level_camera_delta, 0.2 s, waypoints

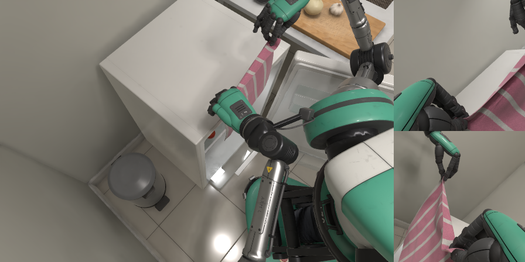R 190 579 531, -22 97 -14, -82 -26 -51, 0, tips 15 43 124, 22 51 126, 3 47 125, -12 46 121, -28 83 110. L 46 582 318, -24 89 38, 48 45 -75, 0, tips 14 -43 124, 21 -52 126, 6 -50 126, -12 -47 122, -28 -49 109. Camera 1637, -4 92 39, 100 5 0

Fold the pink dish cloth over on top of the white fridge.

R467502524500503499500t507541473i496473485m503488493r500500500l500501500 L466502524503501501501t507456471i497528485m499513492l500500500
